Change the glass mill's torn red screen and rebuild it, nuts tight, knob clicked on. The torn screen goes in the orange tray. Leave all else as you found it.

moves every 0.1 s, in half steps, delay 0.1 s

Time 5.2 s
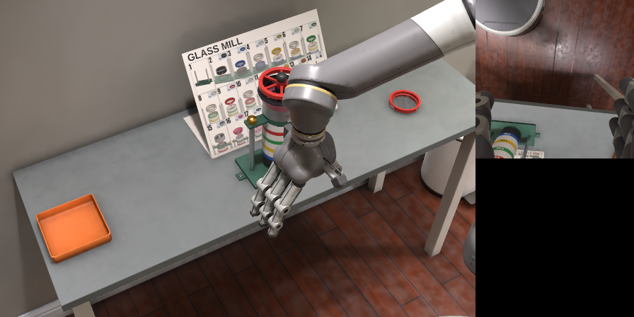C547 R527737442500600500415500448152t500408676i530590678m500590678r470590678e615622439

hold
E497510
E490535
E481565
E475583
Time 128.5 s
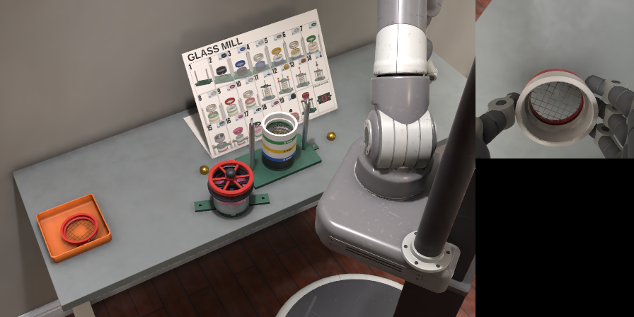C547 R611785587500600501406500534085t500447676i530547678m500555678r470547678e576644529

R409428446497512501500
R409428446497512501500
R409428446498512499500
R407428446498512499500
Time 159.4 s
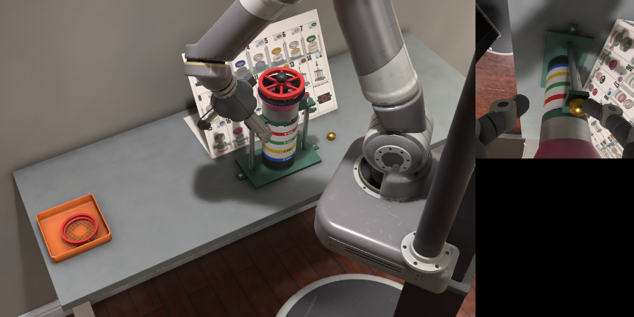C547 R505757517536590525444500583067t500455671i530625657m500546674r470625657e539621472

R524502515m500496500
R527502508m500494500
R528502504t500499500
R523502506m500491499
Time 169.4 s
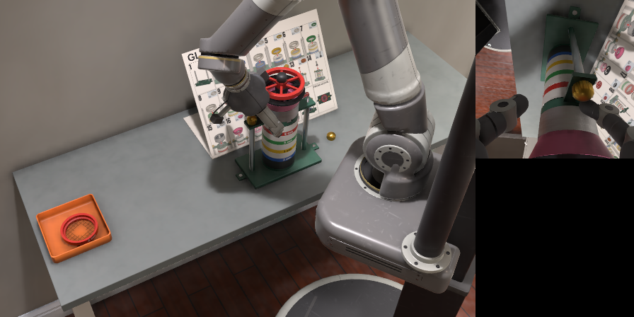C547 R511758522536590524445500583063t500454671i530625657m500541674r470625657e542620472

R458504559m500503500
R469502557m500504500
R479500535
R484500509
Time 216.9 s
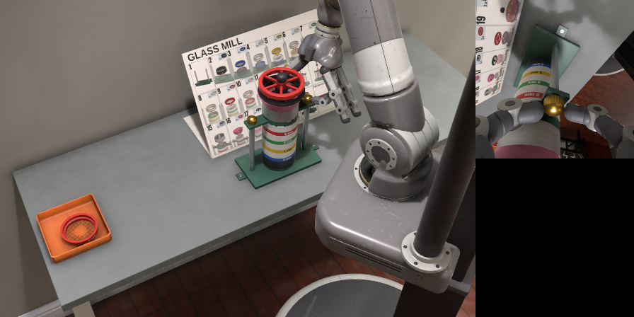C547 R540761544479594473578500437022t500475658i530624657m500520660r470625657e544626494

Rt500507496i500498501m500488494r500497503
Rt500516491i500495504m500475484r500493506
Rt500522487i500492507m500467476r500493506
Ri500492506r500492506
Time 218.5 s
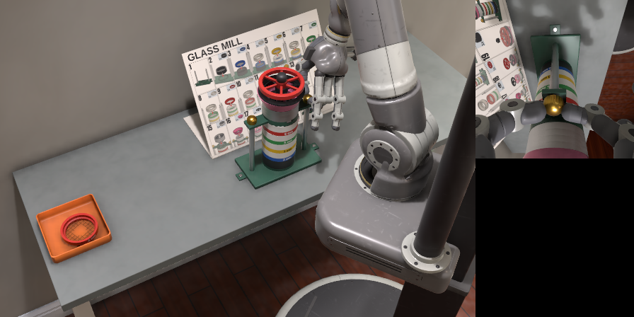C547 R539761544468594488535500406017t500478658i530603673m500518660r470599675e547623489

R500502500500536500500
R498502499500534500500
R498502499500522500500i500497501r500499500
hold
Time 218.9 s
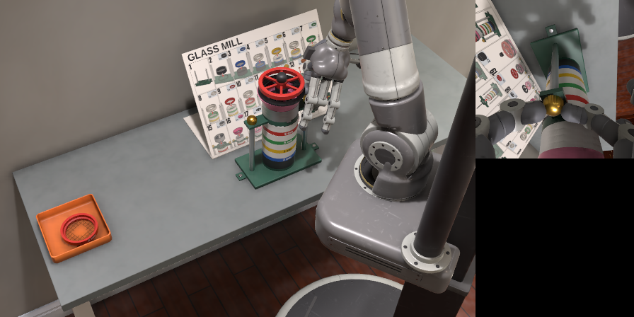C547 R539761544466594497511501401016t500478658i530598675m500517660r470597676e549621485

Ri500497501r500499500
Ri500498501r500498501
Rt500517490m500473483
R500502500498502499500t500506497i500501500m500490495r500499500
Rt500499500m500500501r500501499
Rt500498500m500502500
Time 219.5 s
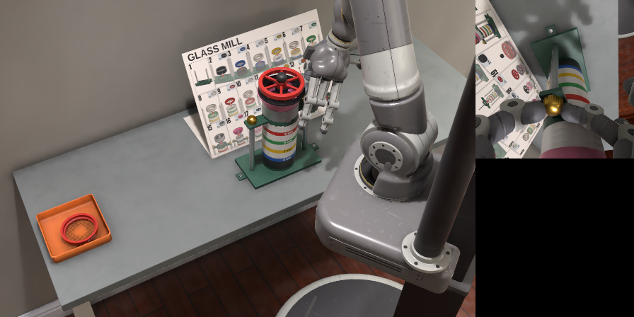C547 R539761544466594497510500400016t500477658i530595676m500517660r470595676e549620484

R500502500500502500500t500496500m500504500
R507492505t500495500m500504500r500501500
R518480509500498500500t500488501i500514492m500514500r500513493
R538464507499498502500t500485505i500520488m500520508r500517491
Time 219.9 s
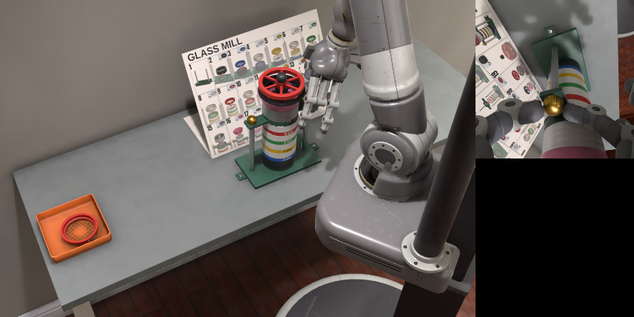C547 R540760545466594497509500400023t500474658i530596676m500520660r470596675e550620484

R560452504501500504500t500482514i500520487m500524518r500516490
R587446495500500506500t500474517i500515489m500521515r500516489
R603448484498500506500t500471513i500510492m500526510r500512490
R600454481498500506500t500470506i500507494m500527503r500509492
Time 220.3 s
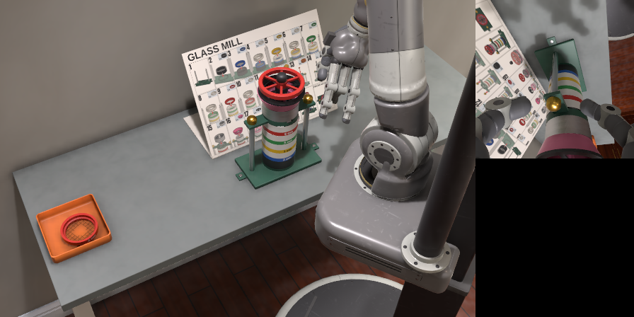C547 R553750545464593497509501400068t500455670i530617663m500546675r470615665e560617479

R586462484498500506500t500471501m500530501r500505496
R559472489t500474501m500528500
R536484496t500484500i500501499m500520499
R516494497
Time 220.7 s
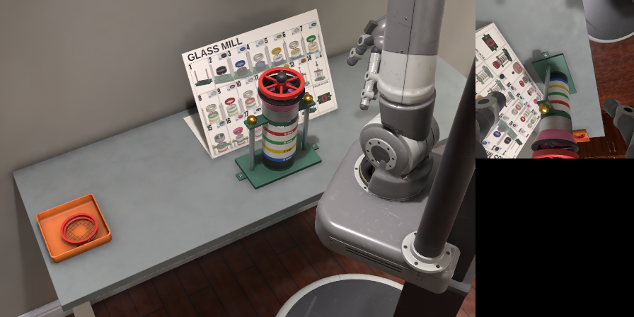C547 R572742542460591497509501400138t500419677i530624657m500580679r470625657e570615474

Rt500494499
hold
Rt500496499
R500500500499500502500
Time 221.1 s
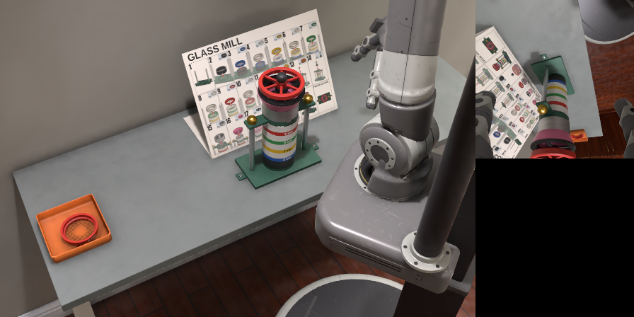C547 R574741541460592496509500400152t500408676i530624657m500591678r470625657e571615474

hold
hold
hold
hold
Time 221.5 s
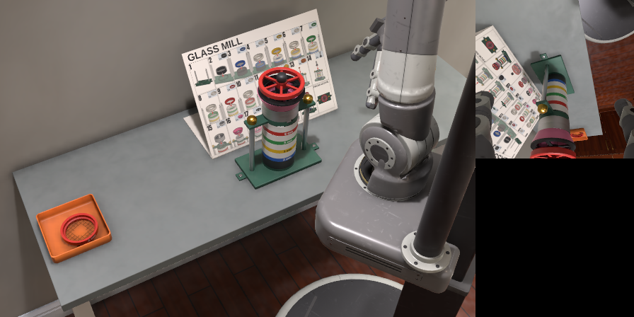C547 R574741541459591496509500400152t500407676i530624657m500591678r470625657e570615475

hold
hold
hold
hold
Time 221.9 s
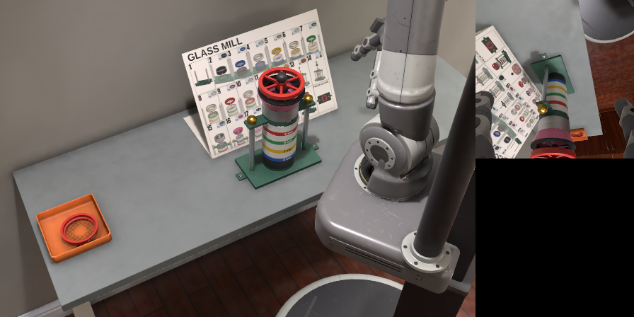C547 R574741541459591496509500400152t500407676i530624657m500591678r470625657e570615475

hold
hold
hold
hold
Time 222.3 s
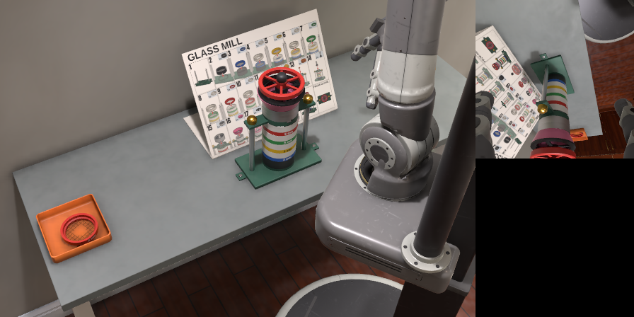C547 R574741541459591496509500400152t500407676i530624657m500591678r470625657e570615475

done
